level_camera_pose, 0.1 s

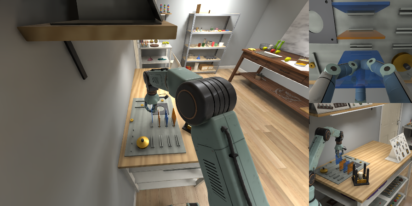R -15 508 499, 0 100 0, -46 1 -89, 0, tips 0 -6 146, 6 3 145, -9 6 146. Base. Head -5 41. Camera 657, 0 66 75, 100 0 0
R496627375500600500454501411000t500500500i500500500m500500500 B500500500 E500500

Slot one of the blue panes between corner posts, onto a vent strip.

R502614375500600500441501419018t500519488i478488481m526484480
